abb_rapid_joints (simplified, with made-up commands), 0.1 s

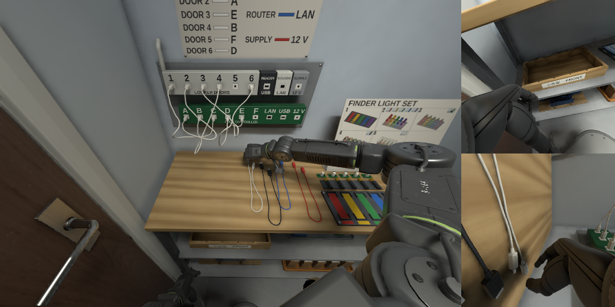R joints 83 73 -102 102 62 -18 -34, 584 -338 857, 64 -29 -71, 41 91 0, 12, tips 13 22 105, 13 57 105, 5 36 62, -8 33 56, -18 33 50. L joints -29 4 -26 126 0 -68 23, 265 17 661, -23 -32 -92, -97 13 20, 81, tips 13 10 103, 18 -89 104, 3 -90 105, -11 -90 102, -24 -88 86. Torso joints 646. Base. Head -24 40. Camera 130 -36 1326, 70 -31 -64, -41 -91 0
T_ROB_R: MoveAbsJ [82.8,72.9,-102.2,102.4,61.9,-17.8,-33.8], v10, fine, tool0;
T_ROB_R: g_MoveTo 12.3;
T_ROB_R: Set_thumb [12.8,21.6,104.6];
T_ROB_R: Set_index [12.8,56.8,105.3];
T_ROB_R: Set_middle [5.4,36.2,62.5];
T_ROB_R: Set_ring [-8.5,33.4,55.6];
T_ROB_R: Set_little [-17.6,33.0,49.7];
T_ROB_L: MoveAbsJ [-28.9,3.7,-25.8,126.2,0.0,-68.4,22.9], v10, fine, tool0;
T_ROB_L: g_MoveTo 80.6;
T_ROB_L: Set_thumb [12.7,10.3,103.3];
T_ROB_L: Set_index [17.7,-89.0,104.3];
T_ROB_L: Set_middle [3.3,-89.5,105.3];
T_ROB_L: Set_ring [-10.5,-90.1,102.1];
T_ROB_L: Set_little [-23.7,-87.9,85.7];
Set_torso [646.4];
Set_base [0.0,0.0,0.0];
Set_head [-24.1,40.0];

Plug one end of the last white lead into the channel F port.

T_ROB_R: MoveAbsJ [82.1,71.5,-101.3,102.1,58.9,-18.4,-30.6], v80, fine, tool0;
T_ROB_R: g_MoveTo 12.4;
T_ROB_R: Set_thumb [12.8,21.7,104.6];
T_ROB_R: Set_index [12.8,56.6,105.5];
T_ROB_R: Set_middle [5.4,36.5,62.3];
T_ROB_R: Set_ring [-8.6,33.3,55.5];
T_ROB_R: Set_little [-17.3,33.0,49.9];
Set_base [0.2,-0.1,0.0];
Set_head [-24.0,40.0];
